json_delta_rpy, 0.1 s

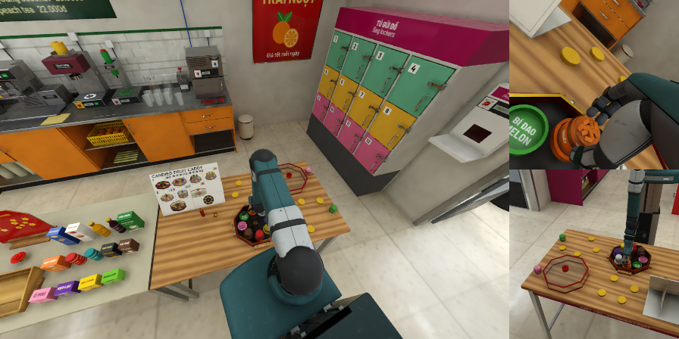R 534 -85 64, 0 0 -100, 98 -20 0, 44, tips 16 16 124, 22 76 126, 4 75 126. Base. Head -25 48. Camera 12 140 1066, 61 -28 -74, -42 -91 0

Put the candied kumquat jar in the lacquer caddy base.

{"arm": {"position": {"x": -0.6, "y": -1.4, "z": 9.0}, "rotation": {"roll": 0.0, "pitch": 0.0, "yaw": -0.2}, "grip": 0.57, "thumb": {"thumb_x": 0.0, "thumb_y": -4.4, "thumb_z": 0.1}, "index": {"index_x": 0.0, "index_y": 4.3, "index_z": 0.1}, "middle": {"middle_x": 0.0, "middle_y": 4.7, "middle_z": 0.0}}}
